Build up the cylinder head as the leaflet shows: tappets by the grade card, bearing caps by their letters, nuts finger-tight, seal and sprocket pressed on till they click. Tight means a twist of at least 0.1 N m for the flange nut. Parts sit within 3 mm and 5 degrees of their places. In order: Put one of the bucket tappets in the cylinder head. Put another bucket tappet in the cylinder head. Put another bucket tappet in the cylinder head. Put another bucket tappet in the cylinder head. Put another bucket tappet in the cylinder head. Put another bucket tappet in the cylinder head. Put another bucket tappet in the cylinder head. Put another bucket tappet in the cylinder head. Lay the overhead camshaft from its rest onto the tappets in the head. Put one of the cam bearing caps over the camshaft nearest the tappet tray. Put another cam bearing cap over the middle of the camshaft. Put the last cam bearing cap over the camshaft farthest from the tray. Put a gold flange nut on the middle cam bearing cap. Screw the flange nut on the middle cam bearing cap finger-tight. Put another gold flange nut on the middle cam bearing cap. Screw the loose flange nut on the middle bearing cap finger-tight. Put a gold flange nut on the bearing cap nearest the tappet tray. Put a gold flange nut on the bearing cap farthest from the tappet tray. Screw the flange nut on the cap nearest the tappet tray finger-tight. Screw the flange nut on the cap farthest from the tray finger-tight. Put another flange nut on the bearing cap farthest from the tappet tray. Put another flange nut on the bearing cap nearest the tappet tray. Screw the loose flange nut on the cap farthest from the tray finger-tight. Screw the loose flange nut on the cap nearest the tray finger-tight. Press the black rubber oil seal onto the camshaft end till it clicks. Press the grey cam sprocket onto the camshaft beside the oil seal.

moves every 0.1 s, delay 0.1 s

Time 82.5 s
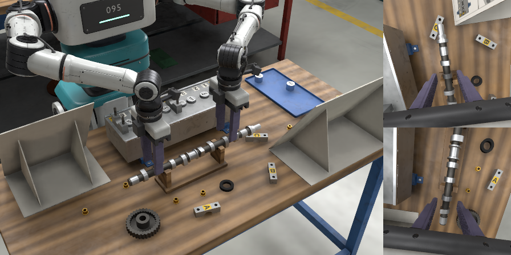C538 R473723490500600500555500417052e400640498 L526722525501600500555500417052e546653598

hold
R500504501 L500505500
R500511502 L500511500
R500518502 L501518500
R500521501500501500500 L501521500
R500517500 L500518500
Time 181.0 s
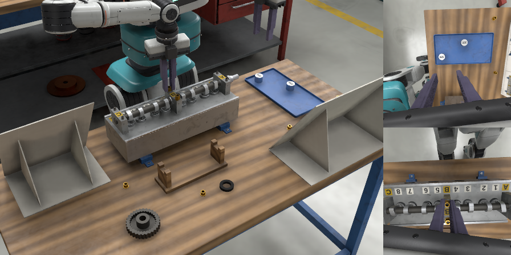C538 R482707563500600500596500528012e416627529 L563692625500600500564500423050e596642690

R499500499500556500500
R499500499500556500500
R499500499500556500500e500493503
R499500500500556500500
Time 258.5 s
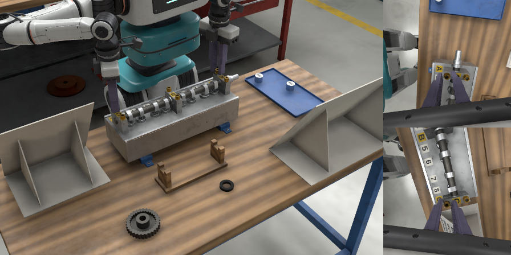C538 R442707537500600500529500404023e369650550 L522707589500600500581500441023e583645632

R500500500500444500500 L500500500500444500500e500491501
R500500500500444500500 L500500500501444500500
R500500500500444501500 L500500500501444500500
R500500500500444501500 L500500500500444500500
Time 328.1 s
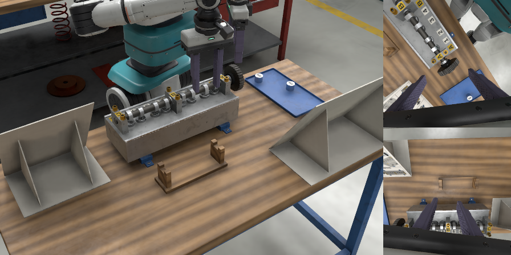C538 R510677520500600500408500461050e436626522 L535687589501600502493499600121e571602651

L500499500500501500500
hold
hold
hold
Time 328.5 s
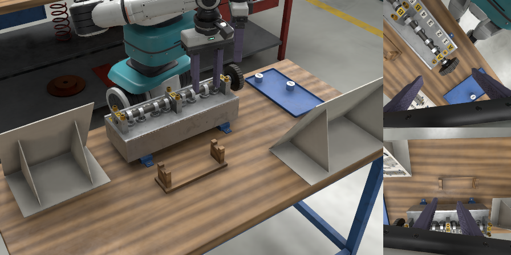C538 R510677520500600500408500461050e436626522 L535686589500600500497500600128e572602652

hold
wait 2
L500502500
hold
hold
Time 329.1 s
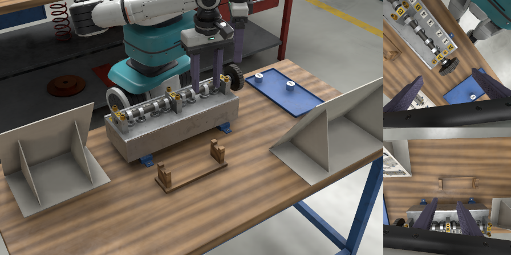C538 R510677520500600500408500461050e437626522 L535687589500600500497500600128e572602652

hold
hold
hold
hold
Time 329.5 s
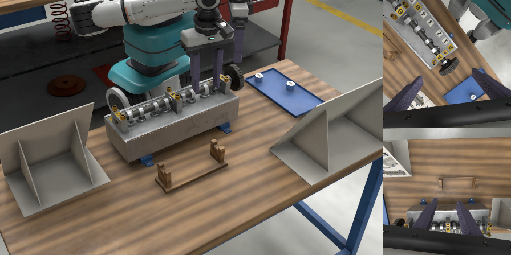C538 R510677520500600500408500461050e437626522 L535687589500600500497500600128e572602652

hold
hold
hold
hold
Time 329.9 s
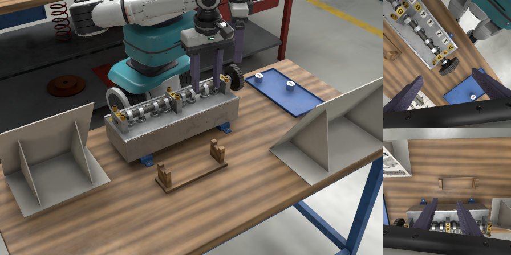C538 R510677520500600500408500461050e437626522 L535687589500600500497500600128e572602652

done
